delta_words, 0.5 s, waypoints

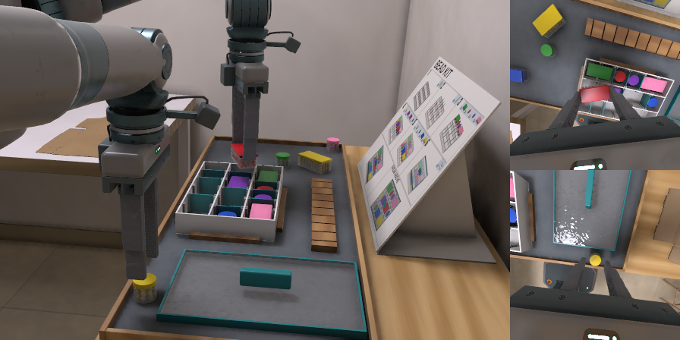R -133 371 645, 0 100 0, -10 0 -99, 45. L -9 338 1024, 0 100 1, 28 1 -96, 69. Camera 1228, 1 35 94, 100 -4 0

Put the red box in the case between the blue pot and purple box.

R near 1 tipaway 0 L left 15 down 5 near 120 cw 21 close 10
